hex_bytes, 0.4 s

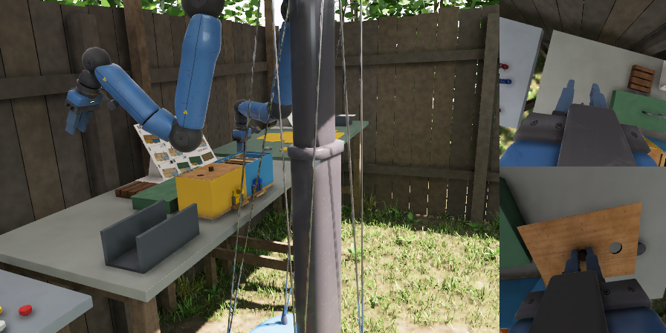R -63 421 1861, -9 100 4, 45 0 89, 16. L -535 162 1210, -49 85 21, 40 0 92, 32. Base. Camera 505, -1 25 97, 100 6 0

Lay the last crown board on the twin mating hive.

86E65E3CC800800800FF0800800800800800800A7A800800800
